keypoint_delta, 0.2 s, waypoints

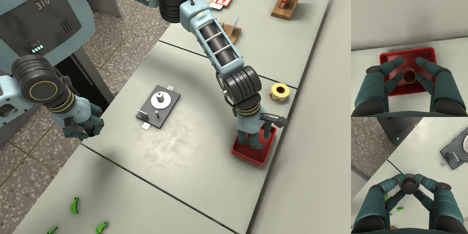R -277 516 237, 0 100 0, 95 0 31, 18, tips 20 -16 131, 19 18 132, -19 15 131, -19 -16 131. L 198 608 227, 35 90 -26, -59 0 -81, 22, tips 19 19 131, 19 -19 131, -19 -20 131, -19 20 131. Base. Camera 658, -7 89 45, 100 8 0

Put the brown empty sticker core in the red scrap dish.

R500500500514500505486500496t499515493i500473487m500476487r500525487 L501509500501500504495500497t500500499i500500500m500512496r500488496 B500500500
